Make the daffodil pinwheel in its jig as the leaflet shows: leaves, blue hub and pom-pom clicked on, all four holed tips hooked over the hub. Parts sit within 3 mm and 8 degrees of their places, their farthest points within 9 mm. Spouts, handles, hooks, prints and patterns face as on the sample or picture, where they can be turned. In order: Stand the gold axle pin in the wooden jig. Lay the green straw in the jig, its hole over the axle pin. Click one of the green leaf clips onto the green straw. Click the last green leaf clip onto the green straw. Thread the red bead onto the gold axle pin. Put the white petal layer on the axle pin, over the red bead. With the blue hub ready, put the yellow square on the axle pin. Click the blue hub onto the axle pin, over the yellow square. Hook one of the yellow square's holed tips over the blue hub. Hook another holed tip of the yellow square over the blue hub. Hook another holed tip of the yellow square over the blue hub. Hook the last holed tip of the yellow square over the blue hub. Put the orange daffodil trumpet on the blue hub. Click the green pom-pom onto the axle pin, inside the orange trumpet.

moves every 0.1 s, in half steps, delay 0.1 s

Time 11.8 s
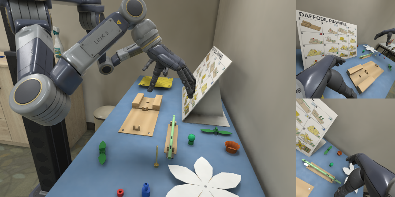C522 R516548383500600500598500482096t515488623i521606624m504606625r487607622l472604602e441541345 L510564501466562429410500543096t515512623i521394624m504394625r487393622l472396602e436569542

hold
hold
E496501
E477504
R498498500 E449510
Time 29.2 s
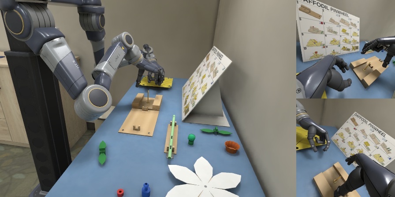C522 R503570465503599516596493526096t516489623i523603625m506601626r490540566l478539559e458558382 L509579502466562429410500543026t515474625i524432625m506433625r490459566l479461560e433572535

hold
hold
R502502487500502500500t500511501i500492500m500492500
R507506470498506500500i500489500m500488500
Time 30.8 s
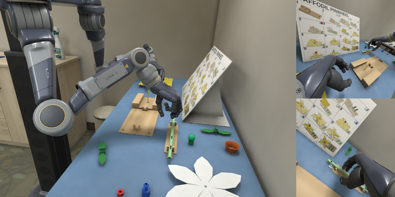C522 R520581406501600503599499488022t515528625i523565626m506565626r490540566l478539559e437562364 L509579502466562429410500543026t515474625i524432625m506433625r490459566l479461560e433572535

R515510440496512501500t500502500i500499500m500499500
R510506466498506500500
R503502485
hold
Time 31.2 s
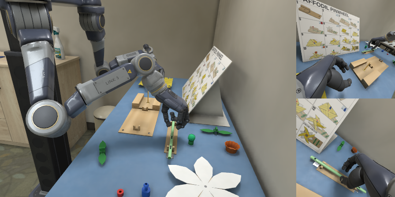C522 R524584395500600500598500481019t515530625i523563626m506564626r490540566l478539559e435561361 L509579502466562429410500543026t515474625i524432625m506433625r490459566l479461560e433572535

R498498498
hold
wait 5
R498500500
R498500502
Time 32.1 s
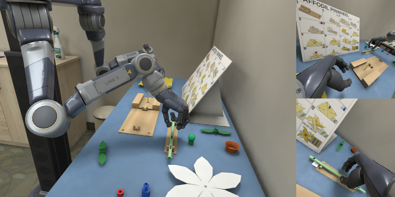C522 R523584395500600500598500481019t515530625i523563626m506564626r490540566l478539559e434561361 L509579502466562429410500543026t515474625i524432625m506433625r490459566l479461560e433572535

hold
hold
hold
R496508499
R494518499
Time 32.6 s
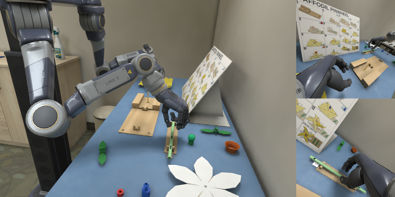C522 R524584395500600500598500481019t515530625i523563626m506564626r490540566l478539559e434561362 L509579502466562429410500543026t515474625i524432625m506433625r490459566l479461560e433572535

R496526501
R498528500
R498522498
R498514498
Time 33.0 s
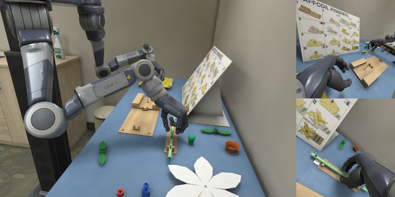C522 R523590395500600500598500481019t515530625i523563626m506564626r490540566l478539559e431564363 L509579502466562429410500543026t515474625i524432625m506433625r490459566l479461560e433572535

hold
hold
Rt500505500i500495500m500495500
Ri500494500
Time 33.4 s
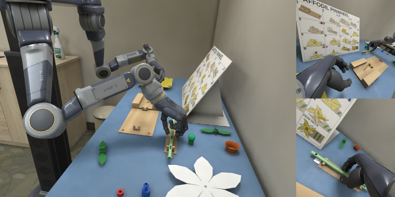C522 R523591395500600500598500481017t515531625i523562626m506563626r490540566l478539559e431564364 L509579502466562429410500543026t515474625i524432625m506433625r490459566l479461560e433572535

Rt500506500i500494500m500494500
Rt500505500i500494500m500494500
Rt500501500i500494500m500494500
Rt500504499i500497499m500498499
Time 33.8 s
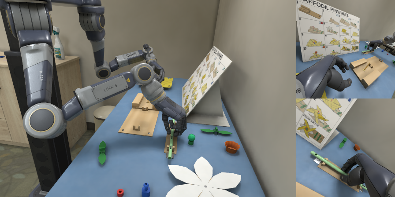C522 R523591395500600500598500481007t515534625i524556627m506556626r490540566l478539559e431564364 L509579502466562429410500543026t515474625i524432625m506433625r490459566l479461560e433572535

Rt500508497i499497498m500498498r500501498l501500498
Ri499498498m500499498r500500497
Rt500509498i499496499m500496499r500500497l501500497
Rm500496499r500500497
